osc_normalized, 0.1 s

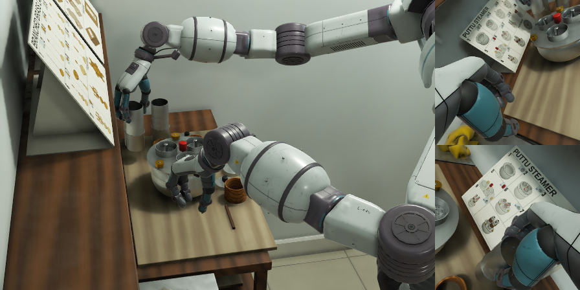R 920 -169 185, 0 0 -100, 60 80 0, 49, tips 21 22 153, 34 92 154, 9 92 154. L 660 304 206, 0 0 -100, -87 49 0, 33, tips 22 -31 153, 34 -84 155, 9 -84 154. Base. Camera 452 1608 1174, 10 -85 -52, -99 -12 1

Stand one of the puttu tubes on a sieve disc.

[-0.055, 0.053, 0.110, 0.000, 0.000, 0.000, 0.42, 0.000, 0.000, 0.000, 0.000, 0.000, 0.000, 0.000, 0.000, 0.000, 0.000, 0.000, 0.000, 0.000, 0.000, 0.000, 0.45, 0.000, 0.000, 0.000, 0.000, 0.000, 0.000, 0.000, 0.000, 0.000, 0.000, 0.000, 0.000]
